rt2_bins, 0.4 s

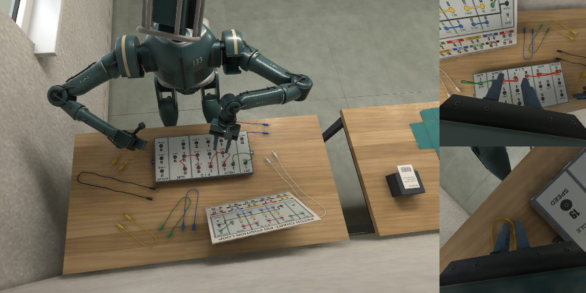R 293 -248 33, -27 16 -95, 53 85 -1, 14. L 445 125 274, 47 -17 -87, -35 -94 -1, 38. Base. Camera 782 43 1243, -33 8 -94, 11 99 4

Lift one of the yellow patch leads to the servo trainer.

0 128 128 121 129 127 129 222 128 128 128 128 128 128 168 128 128 128
